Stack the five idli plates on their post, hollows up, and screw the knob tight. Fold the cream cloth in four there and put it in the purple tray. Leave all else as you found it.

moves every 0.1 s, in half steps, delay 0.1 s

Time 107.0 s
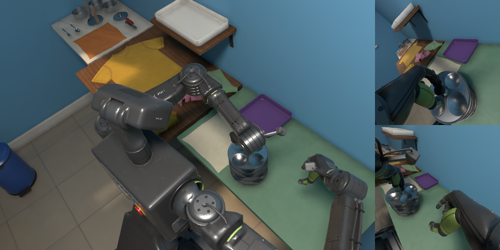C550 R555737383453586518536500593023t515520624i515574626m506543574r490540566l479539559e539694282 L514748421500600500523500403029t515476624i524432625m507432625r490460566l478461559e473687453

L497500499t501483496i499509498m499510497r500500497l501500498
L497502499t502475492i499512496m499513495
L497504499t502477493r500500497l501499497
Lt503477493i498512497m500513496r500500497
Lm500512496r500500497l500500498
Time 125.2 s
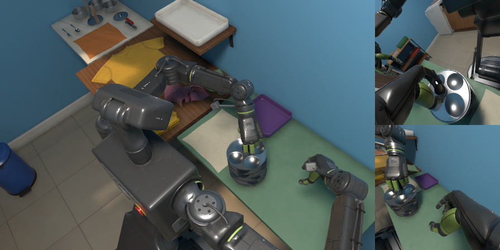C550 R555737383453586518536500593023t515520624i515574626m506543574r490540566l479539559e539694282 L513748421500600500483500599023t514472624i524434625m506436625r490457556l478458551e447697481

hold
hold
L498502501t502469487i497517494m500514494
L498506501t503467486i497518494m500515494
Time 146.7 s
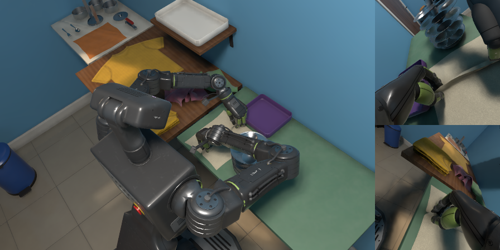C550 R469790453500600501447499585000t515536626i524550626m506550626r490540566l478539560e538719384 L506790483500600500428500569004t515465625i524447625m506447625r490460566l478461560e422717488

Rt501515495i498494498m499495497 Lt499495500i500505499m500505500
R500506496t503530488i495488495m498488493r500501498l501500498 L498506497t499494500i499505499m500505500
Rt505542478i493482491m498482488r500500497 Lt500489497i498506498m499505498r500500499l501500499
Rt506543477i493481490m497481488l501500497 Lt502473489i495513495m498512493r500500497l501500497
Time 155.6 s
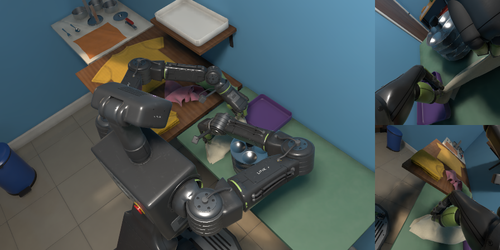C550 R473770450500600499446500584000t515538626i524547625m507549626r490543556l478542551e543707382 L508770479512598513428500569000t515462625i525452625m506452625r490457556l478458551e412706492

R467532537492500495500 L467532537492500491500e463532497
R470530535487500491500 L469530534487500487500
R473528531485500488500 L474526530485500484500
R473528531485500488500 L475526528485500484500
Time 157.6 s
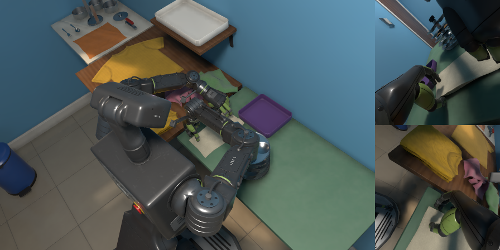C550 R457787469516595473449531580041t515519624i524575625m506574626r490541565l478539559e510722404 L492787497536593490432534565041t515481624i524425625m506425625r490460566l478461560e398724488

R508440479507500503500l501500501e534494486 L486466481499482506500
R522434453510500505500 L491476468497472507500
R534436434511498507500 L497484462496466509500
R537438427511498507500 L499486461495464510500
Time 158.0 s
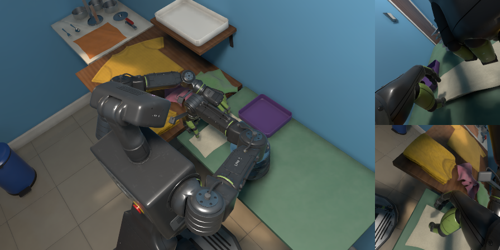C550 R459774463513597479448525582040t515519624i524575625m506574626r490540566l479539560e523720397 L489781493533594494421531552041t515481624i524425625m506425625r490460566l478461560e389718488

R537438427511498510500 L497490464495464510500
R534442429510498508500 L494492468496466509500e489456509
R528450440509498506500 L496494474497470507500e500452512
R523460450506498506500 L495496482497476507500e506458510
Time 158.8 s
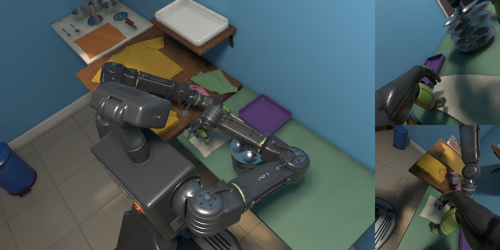C550 R472754439504600493444508583040t515519624i524575625m506574626r490540566l479539560e545716375 L488779483523597501404523513041t515481624i524425625m506425625r490460566l478461560e385706491

R531464448505498504500 L496498486497474507500e483542487
R541462437505500504500 L493502485496468509500
R550464426505500504500 L493502485496464509500
R558472423504498502500 L495500484496464509500
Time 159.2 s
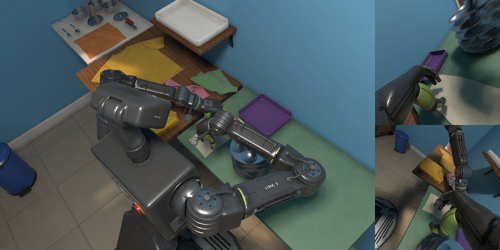C550 R480746427501600498444502583040t515519624i524575625m506574626r490540566l479539560e554713359 L486780480517599502402517492041t515481624i524425625m506425625r490460566l478461560e383714488

R561478424501498502500 L495500484496464509500
R560482427 L495502484496464509500
R561484428 L493504485496464509500
R563486427 L493504485497464511500
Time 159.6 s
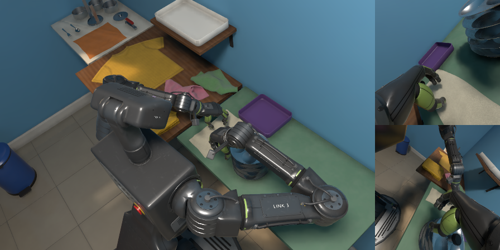C550 R493742411500600500443500582040t515519624i524575625m506574626r490540566l479539560e558709333 L485781477510600502407510465041t515481624i524425625m506425625r490460566l478461560e385720487

R561486428 L491504486497466511500
R561486431 L491506486496468509500
R555486437 L494512490497474507500
R543490452 L495520492499482506500e521512499
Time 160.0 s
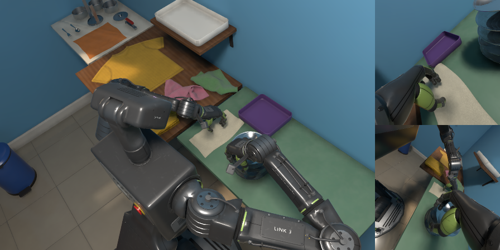C550 R507739396500600500443500582040t515519624i524575625m506574626r490540566l479539560e553703307 L483782475502600501418502442041t515481624i524425625m506425625r490460566l478461560e390725486

R526494470 L497522495499490503500e515510498
R510496486
hold
L498498501500500500500
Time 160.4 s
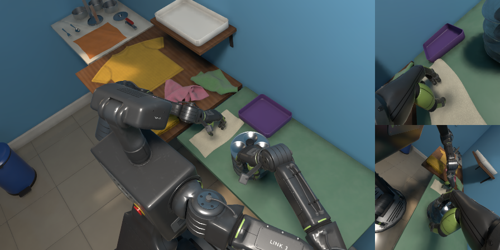C550 R512738390500600500443500582040t515519624i524575625m506574626r490540566l479539560e551701301 L482786474500600500422500437041t515481624i524425625m506425625r490460566l478461560e392726486

L497498499
R497498499
hold
L497496499
hold
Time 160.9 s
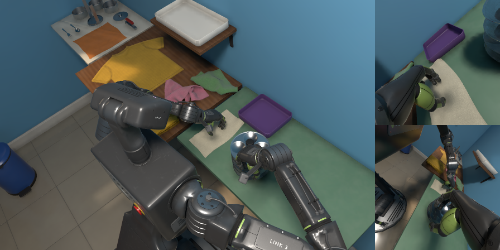C550 R512738390500600499443500582040t515519624i524575625m506574626r490540566l479539560e551701301 L482786474500600500422500437041t515481624i524425625m506425625r490460566l478461560e392726486

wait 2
L500500500500498500500
L504504502500494500500
L505506504500494500500
L501506502
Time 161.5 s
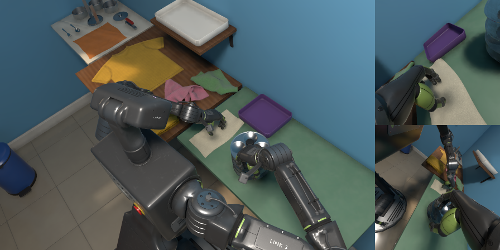C550 R512738390500600499443500582040t515519624i524575625m506574626r490540566l479539560e551701301 L483787474500600500424500435041t515481624i524425625m506425625r490460566l478461560e393727486

L498506501
L497506499
L499506498
L499506498
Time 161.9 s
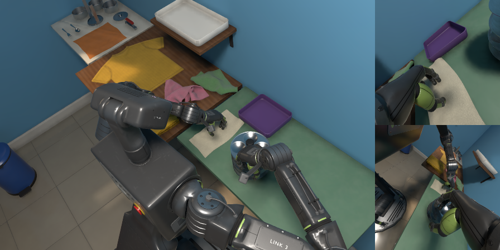C550 R512738390500600499443500582040t515519624i524575625m506574626r490540566l479539560e551701301 L483788475500600500424500434041t515481624i524425625m506425625r490460566l478461560e393727486

L499504498
L499504498
L499504498
hold
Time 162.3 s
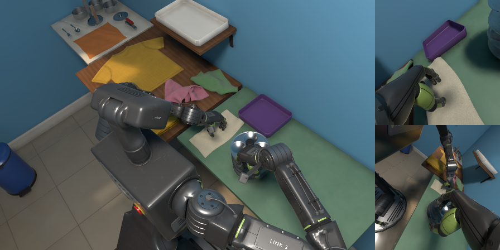C550 R512738390500600499443500582040t515519624i524575625m506574626r490540566l479539560e551701301 L483790475500600500424500434041t515481624i524425625m506425625r490460566l478461560e393728485

hold
L497500499
L497502499i500500501m500501501
L497504499
hold
L497506499
Lm501500500
Lt500495500i500506500m500505500
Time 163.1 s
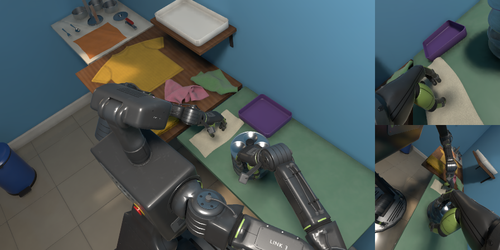C550 R512738390500600500443500582040t515519624i524575625m506574626r490540566l479539560e551701301 L483790475501600501424501435040t515481624i524427626m506426625r490460566l478461560e393728485

hold
Lt500495500i500506500m500505500
Lt500496500i500507500m500505500
Lt500496500i500506500m500505500
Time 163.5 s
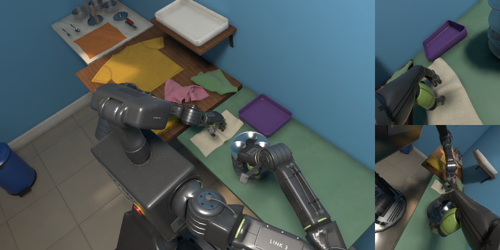C550 R512738390500600499443500582040t515519624i524575625m506574626r490540566l479539560e551701301 L483790475501600501424501435029t515476624i524433626m506432625r490460566l478461560e393728485

Lt500496500i500507500m500505500
Lt500496500i500507500m500505500
Lt500495500i500506500m500505500
Lt500495500i500507500m500505500
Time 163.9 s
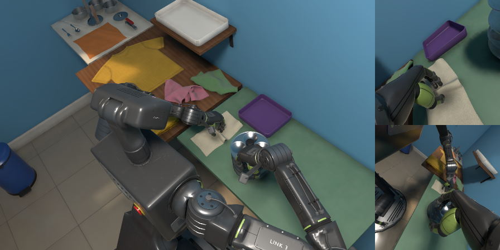C550 R512738390500600500443500582040t515519624i524575625m506574626r490540566l479539560e551701301 L483790475501600501424501434017t515472624i524441626m506439625r490460566l478461560e393728485

Lt500495500i500506500m500505500
Lt500495500i500506500m500505500
Lt500495500i500507499m500505500
Lt500494500i500507499m500505500
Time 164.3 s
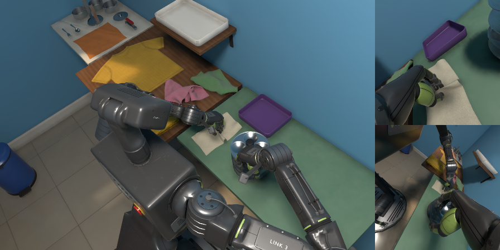C550 R512738390500600500443500582040t515519624i524575625m506574626r490540566l479539560e551701301 L483790475501600500424501434006t515468625i524448626m506445625r490460566l478461560e393728485

Lt500493500m500505500
Lt501493500m500505500
Lt501497499m500506500
L496506500t501490497i498504498m500503498
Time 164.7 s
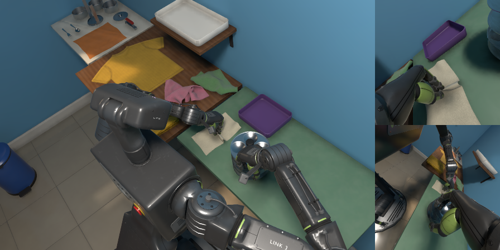C550 R512738390500600500443500582040t515519624i524575625m506574626r490540566l479539560e551701301 L483789475500600500424500435001t514466626i525452625m507449626r490460566l478461560e393728485

Lt503475491i496510496m499510495r500499498l501500498
Lt505461483i494515493m498514491r500500497
Lt506456478i493517491m497518489l501500497
Lr500500497l501500497
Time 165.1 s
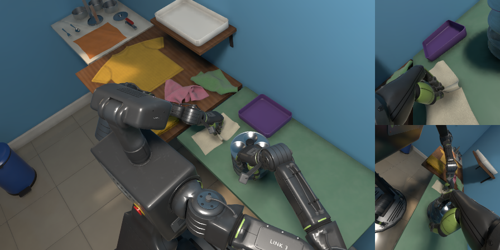C550 R512738390500600500443500582040t515519624i524575625m506574626r490540566l479539560e551701301 L483790474500600500424500435000t514465625i524453625m507450625r490460564l479461558e393728485

Lr500500497
Lr500500497l500500498
Lr500500497l500500498
Ll500500498
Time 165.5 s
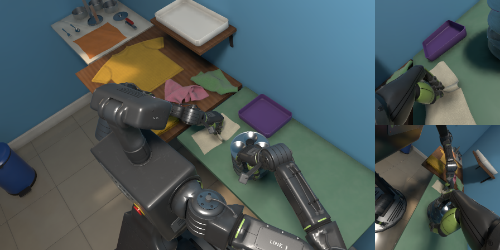C550 R512738390500600500443500582040t515519624i524575625m506574626r490540566l479539560e551701301 L483790474500600500424500435000t513464625i525452625m507450625r490460560l479461554e393728485

Lr500499497l500499498
Ll500499498
hold
Lr500499499l500499499
Ll500499499
hold
L498498501r499499499l500499499
L498488501
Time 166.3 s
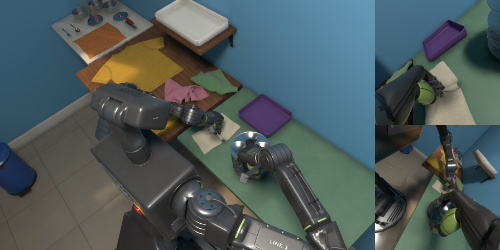C550 R512738390500600500443500582040t515519624i524575625m506574626r490540566l479539560e551701301 L483789474500600500424500434000t513464625i525452625m507450625r490458557l478459551e393728485

L497474499r500499499
L497452499r500499499
L498434501
L501424502
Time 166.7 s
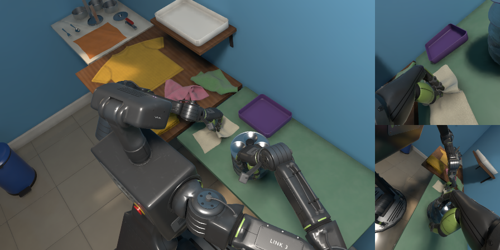C550 R512738390500600499443500582040t515519624i524575625m506574626r490540566l479539560e551701301 L483780475500600500424500434000t513463625i524454624m507450625r490457556l478458551e393725487

L502422503
L507422507501500502500e514464515
L511426510
L524444520
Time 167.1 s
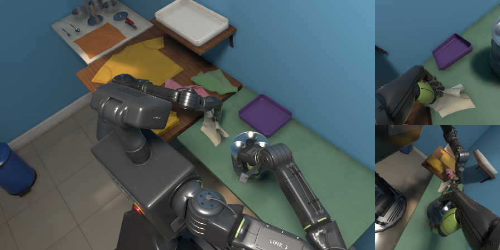C550 R512738390500600499443500582040t515519624i524575625m506574626r490540566l479539560e551701301 L485764476500600501425500434000t513463625i524454624m507450625r490457556l478458551e395717490

L536466531
L540484537
L536494531
L523496521
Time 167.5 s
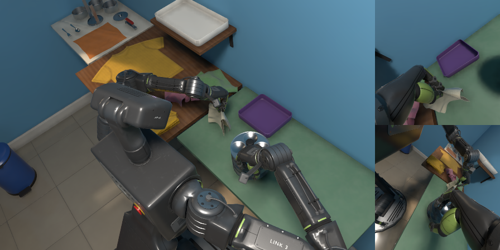C550 R512738390500600499443500582040t515519624i524575625m506574626r490540566l479539560e551701301 L493759483499600500425500434000t513463625i524454624m507450625r490457556l478458551e401716490

L507498507
hold
hold
hold
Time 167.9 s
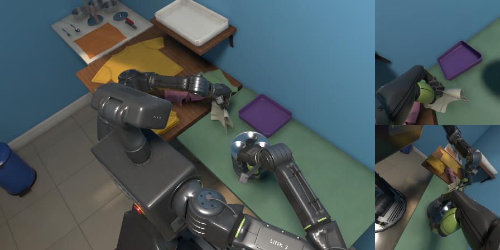C550 R512738390500600500443500582040t515519624i524575625m506574626r490540566l479539560e551701301 L494759485500600500425500434000t513463625i524454624m507450625r490457556l478458551e402716490

hold
hold
hold
hold
hold
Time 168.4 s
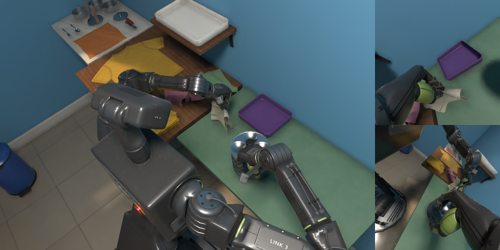C550 R512738390500600499443500582040t515519624i524575625m506574626r490540566l479539560e551701301 L494759485500600500425500434000t513463625i524454624m507450625r490457556l478458551e402716490

hold
hold
L500500500
hold
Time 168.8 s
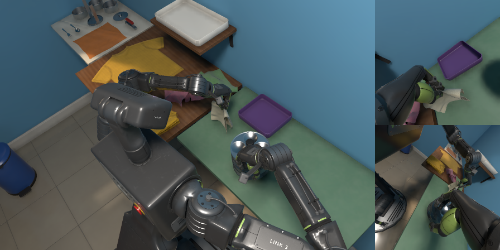C550 R512738390500600499443500582040t515519624i524575625m506574626r490540566l479539560e551701301 L494759485500600500425500434000t513463625i524454624m507450625r490457556l478458551e402716490

L497498499
hold
hold
L489514490
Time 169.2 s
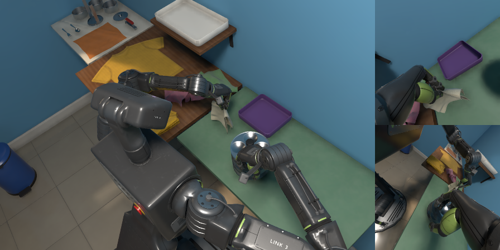C550 R512738390500600499443500582040t515519624i524575625m506574626r490540566l479539560e551701301 L494759485500600500425500434000t513463625i524454624m507450625r490457556l478458551e402716490

L479532482
L471540476
L466538469
L463536467e473510495
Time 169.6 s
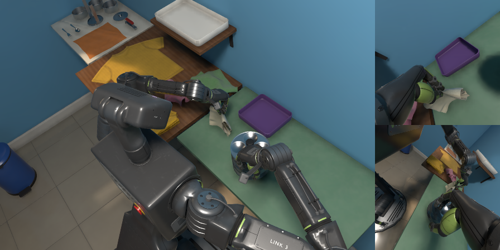C550 R512738390500600499443500582040t515519624i524575625m506574626r490540566l479539560e551701301 L490766481500600500425500434000t513463625i524454624m507450625r490457556l478458551e398720489

L459534464
L458532463
L459534464
L459536464
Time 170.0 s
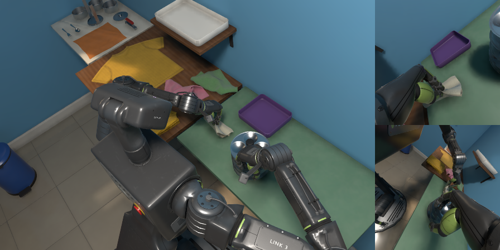C550 R512738390500600499443500582040t515519624i524575625m506574626r490540566l479539560e551701301 L481774473500600501425500434000t513463625i524454624m507450625r490457556l478458551e391723487

L459536464
L459536464
L462534465
L467532471
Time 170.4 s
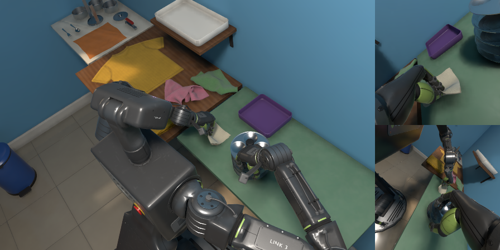C550 R512738390500600499443500582040t515519624i524575625m506574626r490540566l479539560e551701301 L473783466500600501425500434000t513463625i524454624m507450625r490457556l478458551e386726485

L473528477499498498500t507460479i493516492
L484514486t505471487i496507496m498509494r500501502l500501501
L494502494500500500500t503495497i500490501m499492499r500502506l501502505
Lt502513500i501478501m500483500r500503507l501503506
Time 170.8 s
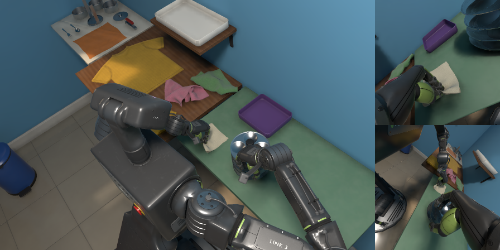C550 R512738390500600499443500582040t515519624i524575625m506574626r490540566l479539560e551701301 L468787462500600500425501434000t513462625i524452625m505449625r490458557l478459551e383728483

Lt502518500i501479501m502480500r500501507l501502507
Lt501519501i499482500m501484501
Lt500508500i499493500m500493501r500499503l500500502
L497498499t500501500r500500502l500500501
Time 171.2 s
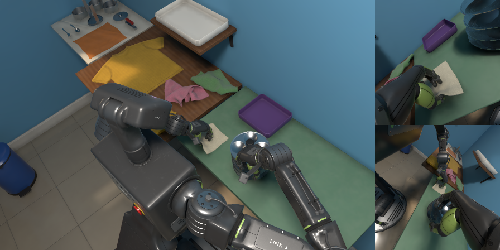C550 R512738390500600499443500582040t515519624i524575625m506574626r490540566l479539560e551701301 L468788462500600501425500434034t515478624i524429626m506429625r490460565l479461559e383728483

L497496499i500501500m500501500
L497488499e503490505
L499478498
L500474500
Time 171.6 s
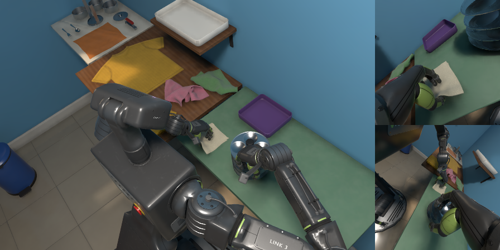C550 R512738390500600499443500582040t515519624i524575625m506574626r490540566l479539560e551701301 L468786461500600501425500434034t515478624i524429626m506429625r490460566l479461559e384727484

L498478501
L497486499
hold
hold
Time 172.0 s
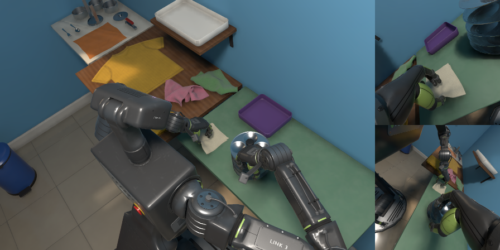C550 R512738390500600499443500582040t515519624i524575625m506574626r490540566l479539560e551701301 L468782462500600500425500434034t515478624i524429626m506429625r490460566l479461559e384726484

hold
L493500493
L485502488
L485510488
L489518490
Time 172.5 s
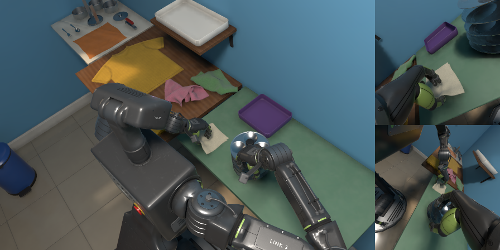C550 R512738390500600499443500582040t515519624i524575625m506574626r490540566l479539560e551701301 L466783460500600501425500434034t515478624i524429626m506429625r490460566l479461559e382726484

L494522494
L496520498t500495500i500506500m500505500
L499514498
L500506500t500495500i500506500m500505500
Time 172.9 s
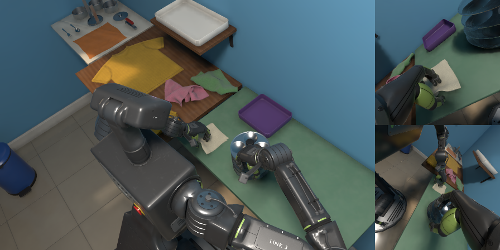C550 R512738390500600499443500582040t515519624i524575625m506574626r490540566l479539560e551701301 L465788459500600501425500434029t515475624i524432626m506431625r490460566l479461559e382728483

Lt500496500i500506500m500505500
Lt500496500i500506500m500505500
Lt500496500i500506500m500505500
Lt500496500i500507500m500505500
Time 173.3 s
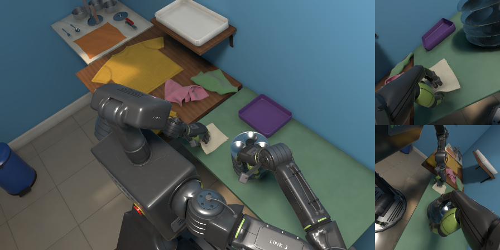C550 R512738390500600499443500582040t515519624i524575625m506574626r490540566l479539560e551701301 L466788459500600501425500434017t515470624i524439626m506437625r490460566l479461559e382728483

Lt500496500i500506500m500505500
Lt500495500i500507500m500505500
Lt500495500i500507499m500506500
Lt500495500i500507499m500506500
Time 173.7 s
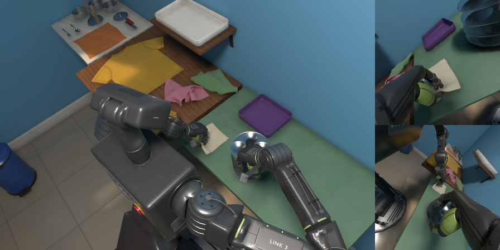C550 R512738390500600499443500582040t515519624i524575625m506574626r490540566l479539560e551701301 L466788459500600501425500434005t515465624i524446626m506443626r490460566l479461559e382728483

Lt500495500i500506499m500506500
Lt500494500m500506500
Lt500492499m500507499
Lt501487496i498506498m499507497r500500499
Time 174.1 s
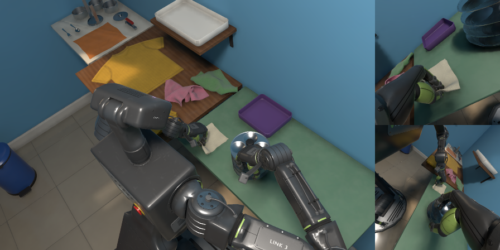C550 R512738390500600499443500582040t515519624i524575625m506574626r490540566l479539560e551701301 L466788459500600501425500434000t515465626i525451625m507448627r490460566l479461559e382728483

Lt503472489i495512495m498514492r500500497l501499498
Lt505460480i493518491m497520487
Lt505457477i492519490m497521486r500500497l501500497
Li493520490r500500497l500500497
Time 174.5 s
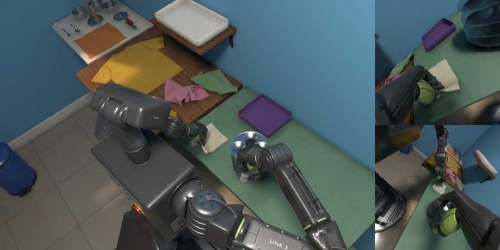C550 R512738390500600499443500582040t515519624i524575625m506574626r490540566l479539560e551701301 L466788459500600501425500434000t515463626i524451625m507449627r490460563l479460557e382728483

hold
Lr500500497l500500498
Lr500500497l501499498
Ll501499498
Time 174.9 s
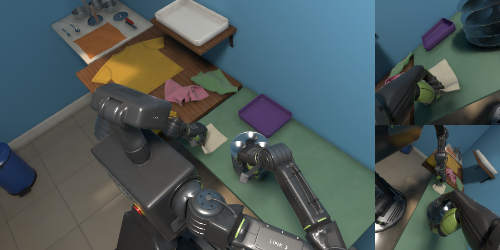C550 R512738390500600499443500582040t515519624i524575625m506574626r490540566l479539560e551701301 L465788459500600500425500434000t515463625i525451625m507449627r490460560l479460554e382728483

Lr500499497l500499498
Ll500500498
Ll500499498
Lr499499499l500499499
hold
Lr500498499
hold
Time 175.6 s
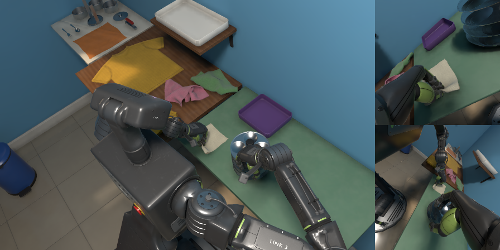C550 R512738390500600499443500582040t515519624i524575625m506574626r490540566l479539560e551701301 L466788459500600500425500434000t515463625i525451625m507449627r490458556l478458551e382728483

hold
hold
hold
hold
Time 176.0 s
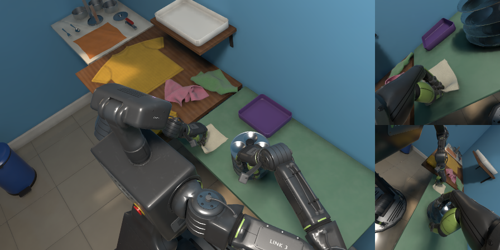C550 R512738390500600499443500582040t515519624i524575625m506574626r490540566l479539560e551701301 L465788459500600500425500434000t514463625i525451625m507449627r490457556l478458551e382728483

L500500500
hold
hold
L497498499
hold
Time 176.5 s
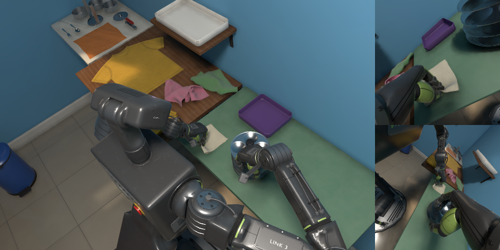C550 R512738390500600499443500582040t515519624i524575625m506574626r490540566l479539560e551701301 L465788459500600500425500434000t513463625i524452625m507449626r490457556l478458551e382728483

hold
hold
hold
hold
hold
